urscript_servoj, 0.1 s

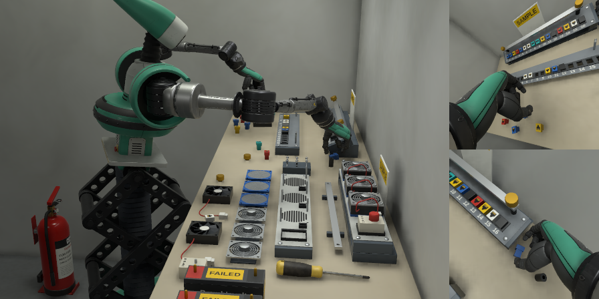R joints 98 40 -101 80 69 -45 62, 672 -149 896, 3 27 -96, 100 -10 0, 30, tips 15 16 124, 15 78 126, 7 44 74, -10 40 66, -22 39 59. L joints 128 69 -112 123 72 -68 59, 498 225 1012, 0 0 -100, -100 0 0, 19, tips 15 -23 124, 15 -71 125, 6 -43 74, -10 -40 66, -21 -39 60. Torso joints 228. Base. Camera -239 -1830 1509, 27 91 -31, 96 -29 -1
servoj([1.7124, 0.7028, -1.7578, 1.3957, 1.1963, -0.7805, 1.0800]) # right
rq_move(176) # right
set_thumb([0.015, 0.016, 0.124]) # right
set_index([0.015, 0.078, 0.126]) # right
set_middle([0.007, 0.044, 0.074]) # right
set_ring([-0.010, 0.040, 0.066]) # right
set_little([-0.022, 0.039, 0.059]) # right
servoj([2.2424, 1.1979, -1.9497, 2.1517, 1.2487, -1.1895, 1.0238]) # left
rq_move(203) # left
set_thumb([0.015, -0.023, 0.124]) # left
set_index([0.015, -0.071, 0.125]) # left
set_middle([0.006, -0.043, 0.074]) # left
set_ring([-0.010, -0.040, 0.066]) # left
set_little([-0.021, -0.039, 0.060]) # left
set_torso([0.228])
set_base([0.000, 0.000, 0.0000])

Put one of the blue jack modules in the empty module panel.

servoj([1.6884, 0.6973, -1.7609, 1.3861, 1.1747, -0.7601, 1.0912]) # right
set_little([-0.021, 0.039, 0.059]) # right
rq_move(204) # left
set_middle([0.006, -0.044, 0.073]) # left
set_base([0.000, 0.000, -0.0001])
